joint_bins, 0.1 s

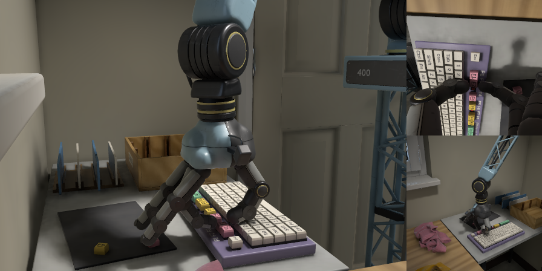R joints 5 49 13 107 -19 29 36, 674 57 37, -5 1 -100, 96 -27 -5, 17, tips 0 -22 157, 30 126 156, 0 19 160, -30 126 156. Torso joints 533. Base. Camera 1053 587 306, -53 -82 -18, -84 54 0

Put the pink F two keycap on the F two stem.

128 127 128 128 128 129 128 33 128 128 128 128 128 128 128 128 128 128 128 128 128 128 128 128
